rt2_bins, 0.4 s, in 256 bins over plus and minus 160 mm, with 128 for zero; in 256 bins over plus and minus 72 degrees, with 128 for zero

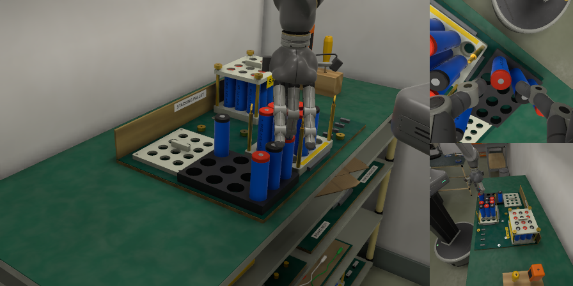R 387 203 166, -3 2 -100, -86 52 4, 44, tips 0 -35 176, 30 122 159, 0 32 178, -30 124 157. Base. Camera -394 843 623, 77 -45 -45, -50 -87 2

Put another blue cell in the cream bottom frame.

0 128 128 116 128 128 126 181 128 128 128 128 127 129 128 128 128 128 128 128 128 128 128
